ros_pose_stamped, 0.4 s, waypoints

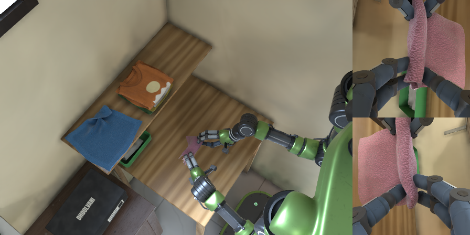R 504 -30 995, 78 54 -32, 38 0 93, 7, tips 0 -14 146, 12 9 148, -12 11 147. L 504 63 996, 79 -53 -32, -38 0 -93, 6, tips 0 17 145, 12 -7 148, -12 -6 147. Base. Camera 188 499 2493, 29 -34 -90, -81 -58 -4
right_pose: {position: {x: 0.5042, y: -0.0305, z: 0.9947}, orientation: {x: 0.453, y: 0.674, z: 0.542, w: 0.214}}
right_gripper: {position: 0.0069}
right_thumb: {thumb_x: 0.0000, thumb_y: -0.0138, thumb_z: 0.1457}
right_index: {index_x: 0.0115, index_y: 0.0093, index_z: 0.1477}
right_middle: {middle_x: -0.0115, middle_y: 0.0113, middle_z: 0.1468}
left_pose: {position: {x: 0.5042, y: 0.0625, z: 0.9957}, orientation: {x: -0.456, y: 0.672, z: -0.541, w: 0.217}}
left_gripper: {position: 0.0061}
left_thumb: {thumb_x: 0.0000, thumb_y: 0.0167, thumb_z: 0.1449}
left_index: {index_x: 0.0115, index_y: -0.0071, index_z: 0.1476}
left_middle: {middle_x: -0.0115, middle_y: -0.0058, middle_z: 0.1473}
base: {forward: 0.0000, left: 0.0000, turn_left: 0.000}

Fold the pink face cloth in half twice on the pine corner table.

right_pose: {position: {x: 0.5646, y: -0.0150, z: 1.0134}, orientation: {x: 0.446, y: 0.669, z: 0.549, w: 0.228}}
right_gripper: {position: 0.0000}
right_thumb: {thumb_x: 0.0000, thumb_y: 0.0018, thumb_z: 0.1390}
right_index: {index_x: 0.0115, index_y: -0.0042, index_z: 0.1420}
right_middle: {middle_x: -0.0115, middle_y: 0.0002, middle_z: 0.1422}
left_pose: {position: {x: 0.5650, y: 0.0785, z: 1.0139}, orientation: {x: -0.449, y: 0.667, z: -0.548, w: 0.231}}
left_gripper: {position: 0.0000}
left_thumb: {thumb_x: 0.0000, thumb_y: 0.0026, thumb_z: 0.1394}
left_index: {index_x: 0.0115, index_y: 0.0053, index_z: 0.1414}
left_middle: {middle_x: -0.0115, middle_y: 0.0065, middle_z: 0.1416}
